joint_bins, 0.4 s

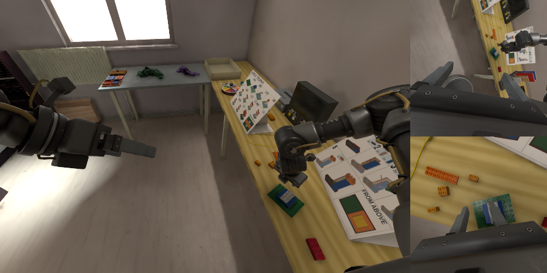R joints 96 44 -130 118 -76 -30 52, 446 -436 100, 18 -41 -89, -91 -41 0, 45. L joints 163 29 -147 144 -5 3 -9, 381 99 450, 30 -60 -74, -51 -76 41, 110. Torso joints 776. Base. Camera 131 -14 698, 73 -13 -67, -18 -98 0

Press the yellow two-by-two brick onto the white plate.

121 111 141 47 148 159 69 121 128 128 128 129 128 127 128 255 129 128 128 128
